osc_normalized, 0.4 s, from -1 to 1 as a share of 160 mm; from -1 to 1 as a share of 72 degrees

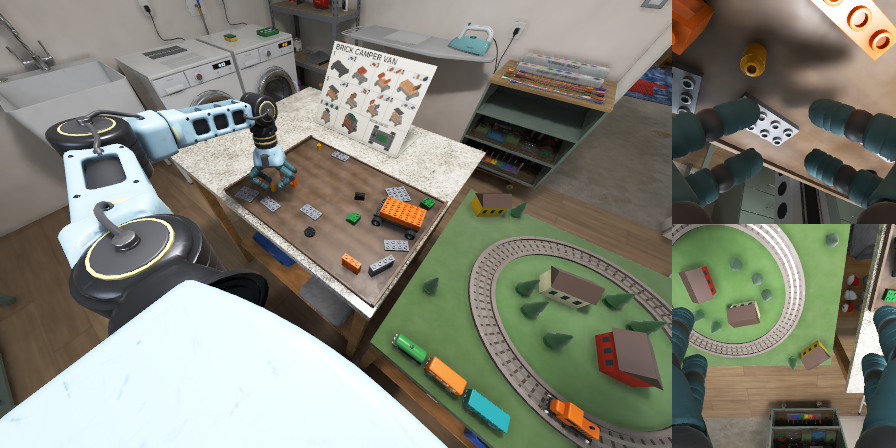R 545 -165 1301, 0 0 -100, 0 100 0, 112, tips 19 -66 131, 19 66 131, -19 66 131, -19 -66 131. L 376 515 929, -14 -13 -98, 64 -77 1, 25, tips 19 21 109, 19 -21 109, -19 -21 109, -19 21 109. Base. Head 40 53. Camera 110 50 1408, 46 39 -80, 64 -76 0

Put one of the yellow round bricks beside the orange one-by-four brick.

[-0.001, 0.001, -0.002, 0.000, 0.000, 0.000, -1.00, 0.000, 0.000, 0.000, 0.000, 0.000, 0.000, 0.000, 0.000, 0.000, 0.000, 0.000, 0.000, -0.023, 0.051, -0.053, 0.000, 0.000, -0.020, 0.54, 0.000, 0.000, 0.000, 0.000, 0.000, 0.000, 0.000, 0.000, 0.000, 0.000, 0.000, 0.000, 0.000, 0.000, 0.000, 0.000, 0.000]
